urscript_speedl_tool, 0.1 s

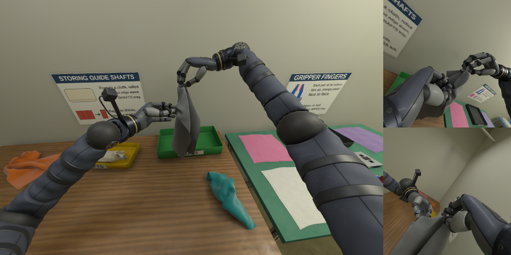R -30 136 476, -57 82 -9, -82 -58 -4, 0, tips 16 46 122, 23 57 126, 4 52 124, -13 49 121, -28 50 110. L -67 207 416, 94 13 30, 30 2 -95, 0, tips 15 -46 121, 22 -59 125, 3 -54 124, -13 -52 122, -27 -54 110. Base. Head 0 34. Camera 1386, 0 56 83, 100 0 0

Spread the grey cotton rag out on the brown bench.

speedl(in_tool([0.000, 0.000, 0.000, 0.00, 0.00, 0.00]), a=5) # right
rq_move(255) # right
set_thumb([0.000, 0.000, 0.000]) # right
set_index([0.000, 0.000, 0.000]) # right
set_middle([0.000, 0.000, 0.000]) # right
set_ring([0.000, 0.000, 0.000]) # right
set_little([0.000, 0.000, 0.000]) # right
speedl(in_tool([0.068, -0.046, -0.079, -0.06, -0.42, 0.23]), a=5) # left
rq_move(255) # left
set_thumb([0.000, 0.000, 0.000]) # left
set_index([0.000, 0.000, 0.000]) # left
set_middle([0.000, 0.000, 0.000]) # left
set_ring([0.000, 0.000, 0.000]) # left
set_little([0.000, 0.000, 0.000]) # left
set_base([0.000, 0.000, 0.00])
set_head([0.00, 0.00])
